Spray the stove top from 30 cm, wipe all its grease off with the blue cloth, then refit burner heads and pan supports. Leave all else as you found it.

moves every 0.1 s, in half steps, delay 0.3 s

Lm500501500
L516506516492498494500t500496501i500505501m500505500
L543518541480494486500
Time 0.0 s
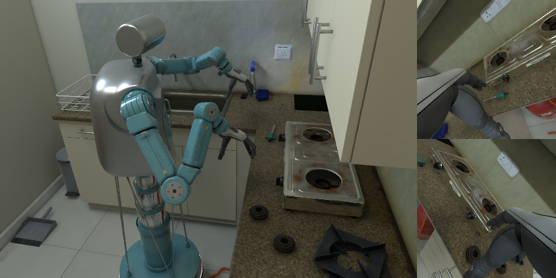C530 R517666509500600500599500511096t515488623i521606624m504606625e465671466 L531654624500600500401500489096t515512623i521394624m504394625e470632680

L559526561472490482500t500496501i500505501m500505500
L561530565470488478500t500496501m500501500
L559532565470486476500t500491502i500505501m500502500
L555534565472486474500t500497501i500501500m500501500
L549536565474484472500t500495501i500503500m500502500
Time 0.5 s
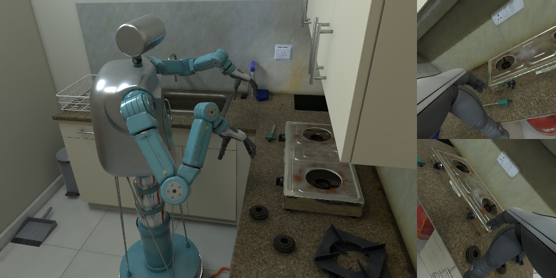C530 R517666509500600500599500511096t515488623i521606624m504606625e465671466 L538657631508599488401506485094t515508624i521400625m504399625e464635685

L543536565476482472500t500493501i500504501m500503501
L535536567478480474500t500494501m500503500
L527536570480478474500t500506498i500496499m500499500
L517534574480476474500
L507530576482476476500e458524505
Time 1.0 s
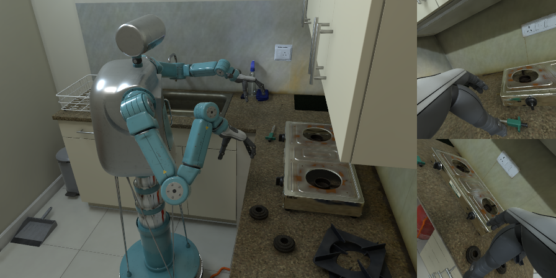C530 R517666509500600500599500511096t515488623i521606624m504606625e465671466 L553666647532589467408522468082t515500626i521405626m504401625e451642690

L495524580482474478500
L483518584484470480500t500501500
L469514586484468484500
L459508589486466486500
L449502589486464490500
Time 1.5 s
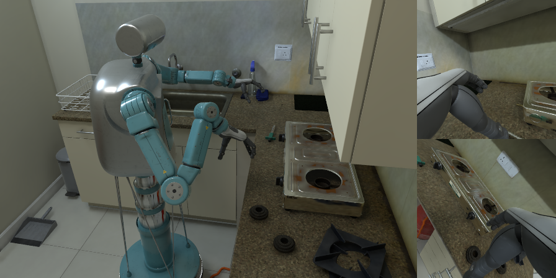C530 R517666509500600500599500511096t515488623i521606624m504606625e465671466 L556673669560571463425533443090t515505624i521401625m504401625e440649691

L441496587488462492500
L435492587488462494500e438502505
L431490585488464496500
L427486581488464498500
L425486579488464500500
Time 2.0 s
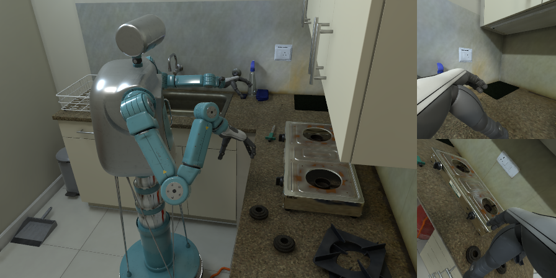C530 R517666509500600500599500511096t515488623i521606624m504606625e465671466 L544674693577560477451531419090t515506624i521401625m504401625e424655691

L423484577490464502500
L421484575490464502500
L419484571488466502500e450490495
L417484569488466504500
L415482565490468504500
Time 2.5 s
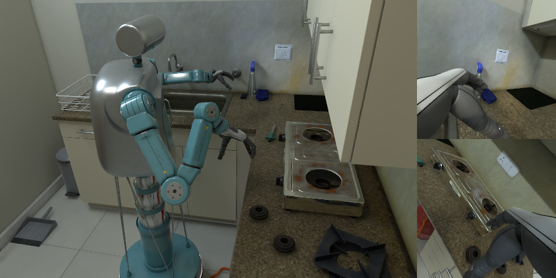C530 R517666509500600500599500511096t515488623i521606624m504606625e465671466 L524669715582558497480523405090t515506624i521401625m504401625e409653691

L413482563488468504500
L411482559488470502500e458502483
L407482557490470502500e460500483
L405480553490472502500e460504479
L405478547490472502500e462506479
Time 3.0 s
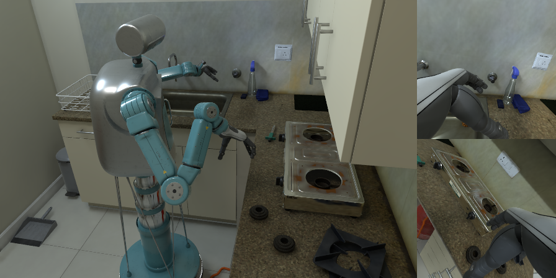C530 R517666509500600500599500511096t515488623i521606624m504606625e465671466 L504665731579559513506514401090t515506624i521401625m504401625e396652688

L403478543492472502500e462506477
L399478537492472502500e464504477
L396478532492474500500e464502475
L396478528492474500500e464502473
L422482517494480500500e476500480
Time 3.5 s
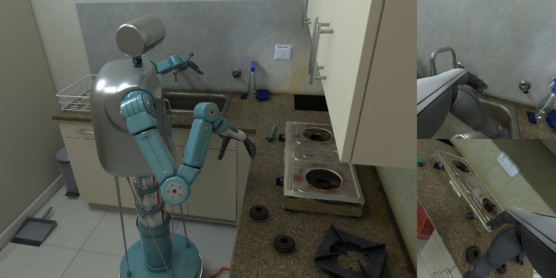C530 R517666509500600500599500511096t515488623i521606624m504606625e465671466 L476659746573563528533504406090t515506624i521401625m504401625e386653683

L464492507
hold
hold
hold
R500502500 L500502502e510516498
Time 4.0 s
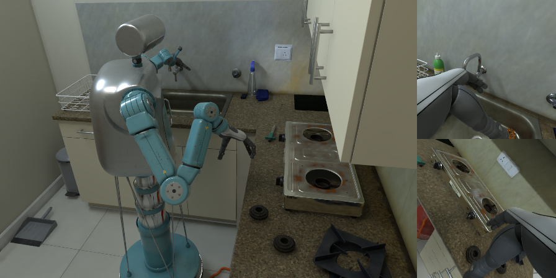C530 R517666509500600500599500511096t515488623i521606624m504606625e465671466 L457655751568564536548500412090t515506624i521401625m504401625e378653677

R502512500e502502484 L500512502e554582481
R504530500e503494456 L500528500e602638467
R506542500500500502500e503506460 L504538500e629648462
R504542500500500504500e504522482 L504536500e634618466
R502528500e502522498 L500522500e628580470
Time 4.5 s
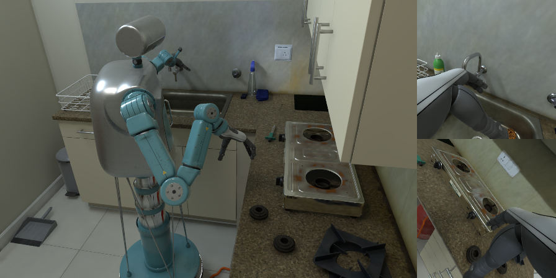C530 R517668509500600500599500511096t515488623i521606624m504606625e465671465 L457657751568564536548500412090t515506624i521401625m504401625e382660676

Le594542479
hold
L500500500
hold
hold
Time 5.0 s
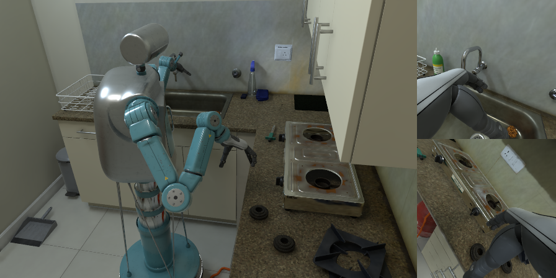C530 R518676509498600500599502511096t515488623i521606624m504606625e466674460 L457663751568564536547500412090t515506624i521401625m504401625e414687668

B500501499
B502505493
B505512481
B508521467
B511530454
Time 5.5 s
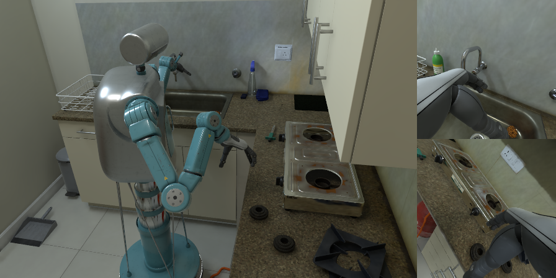C530 R518676509498600500599502511096t515488623i521606624m504606625e465674460 L457663751568564536548500412090t515506624i521401625m504401625e415687667

B514537444
B517543436
B519546430
B520547427
B520547426
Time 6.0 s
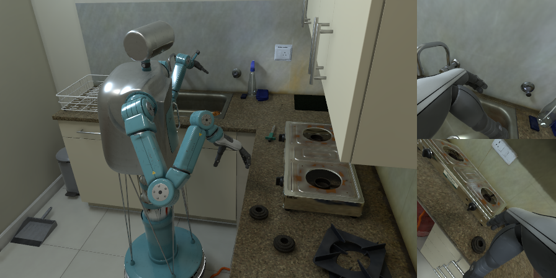C530 R512676509498600500600502495096t515488623i521606624m504606625e454674467 L491663757573564525533500406090t515506624i521401625m504401625e432687680

B519546429
B518543434
B516538442
B513531452
B509523463
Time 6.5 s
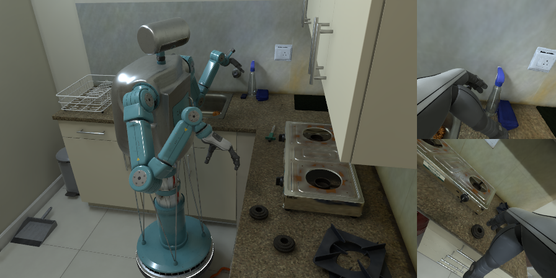C530 R503676511499600501595502468096t515488623i521606624m504606625e435674486 L550663756577564504506500400090t515506624i521401625m504401625e472687697

B505515476
B502507490
hold
hold
hold
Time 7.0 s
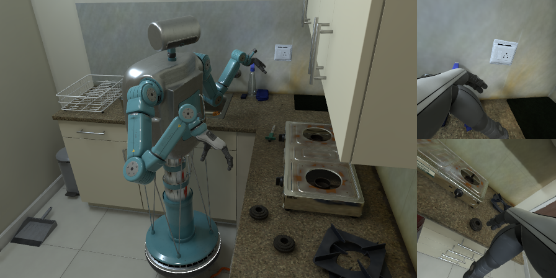C530 R499676512498600501589502455096t515488623i521606624m504606625e427674500 L580663748576564494492500400090t515506624i521401625m504401625e499687702

hold
hold
L468530504500490496500
L434560509502480492500
L418574511502474490500
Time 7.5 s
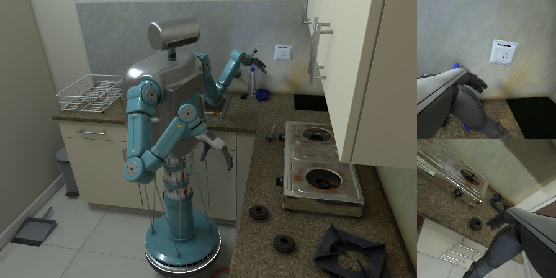C530 R498676512498600501589502455096t515488623i521606624m504606625e427674500 L581663748576564493492500400090t515506624i521401625m504401625e499687702

L422574515502474490500
L432578525502474490500
L443578539502474490500e455516437
L457574559502474490500e477508460
L473570572502474490500
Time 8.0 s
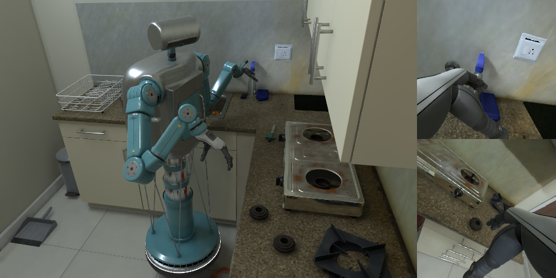C530 R498676512498600501589502455096t515488623i521606624m504606625e427674500 L564678752581558509510501401090t515506624i521401625m504401625e486696686

L485568580502476492500
L493564584502478492500
L495560586502478492500
L497556580502480492500
L499536552500486496500
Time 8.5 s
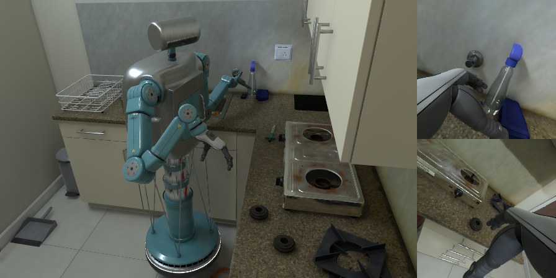C530 R499676512498600501589502455096t515488623i521606624m504606625e427674500 L555697770581551528532501405090t515506624i521401625m504401625e482698677

L500514520500494498500
hold
hold
hold
L518498512t500495500i500506500m500505500
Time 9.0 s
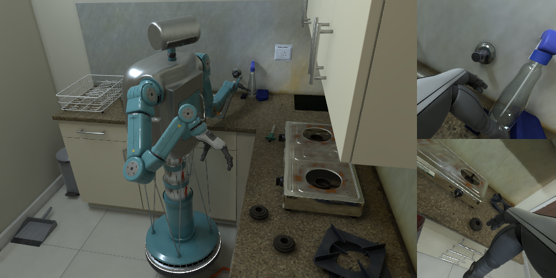C530 R499676512498600501589502455096t515488623i521606624m504606625e427674500 L554706784580547538543500410090t515506624i521401625m504401625e490697681

L536496521
L542496521t500495500i500505500m500505500
L536498517t500496500i500505500m500505500
L532498516t500495500i500506500m500505500
L528498514i500505500m500505500
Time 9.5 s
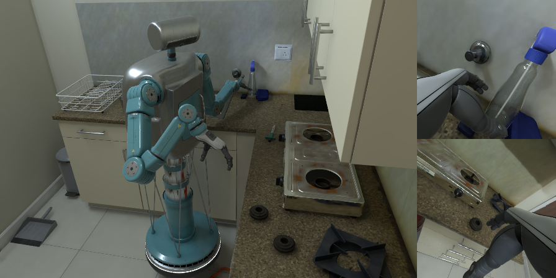C530 R498676512498600501589502455096t515488623i521606624m504606625e427674500 L559706786580547538543500410081t515501625i521406625m504405625e494696683

L518500508t500496500i500505500m500505500
L508500502t500496500i500505500m500505500
Lt500496500i500505500m500505500
L502500502t500496500i500505500m500505500
L502500502t500496500i500505500m500505500
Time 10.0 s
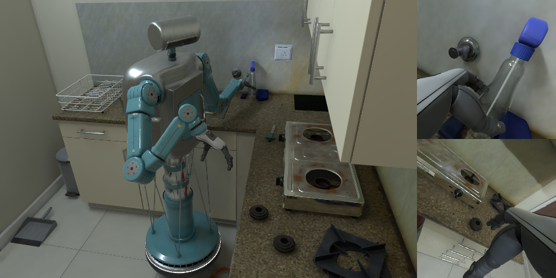C530 R499676512498600501589502455096t515488623i521606624m504606625e427674500 L566706790580547538543500410067t516495624i521414625m504413625e501693686

L504500502t500496500i500499500m500505500
Lt500501500m500505500
Lt500491500i500506500m500502500
Lt501480498i500514499m500505499
Lt501471496i500518498m500508498
